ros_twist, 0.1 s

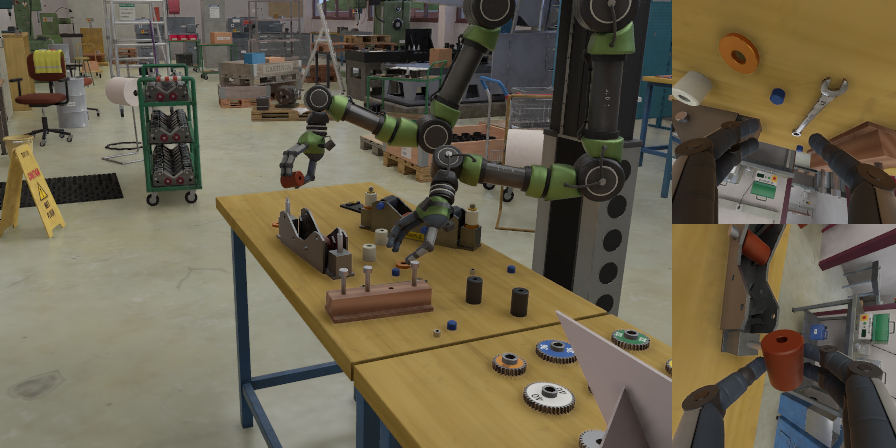R 631 -283 165, 64 41 -65, 62 24 75, 34, tips 0 -26 144, 12 26 147, -12 25 146. L 491 109 67, 65 -5 -76, -9 99 -15, 53, tips 0 36 145, 12 -35 147, -12 -35 146. Base. Camera 1155 1409 595, -34 -89 -30, -93 36 0

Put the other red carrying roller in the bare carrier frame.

right_twist: {linear: {x: 0.027, y: 0.109, z: 0.005}, angular: {x: -0.58, y: -0.01, z: 0.44}}
right_gripper: {position: 0.020}
right_thumb: {thumb_x: 0.000, thumb_y: 0.000, thumb_z: 0.000}
right_index: {index_x: 0.000, index_y: 0.000, index_z: 0.000}
right_middle: {middle_x: 0.000, middle_y: 0.000, middle_z: 0.000}
left_twist: {linear: {x: -0.004, y: -0.006, z: -0.003}, angular: {x: 1.27, y: -0.13, z: -1.56}}
left_gripper: {position: 0.054}
left_thumb: {thumb_x: 0.000, thumb_y: 0.000, thumb_z: 0.000}
left_index: {index_x: 0.000, index_y: 0.000, index_z: 0.000}
left_middle: {middle_x: 0.000, middle_y: 0.000, middle_z: 0.000}
cmd_vel: {linear: {x: 0.000, y: 0.000}, angular: {z: 0.00}}
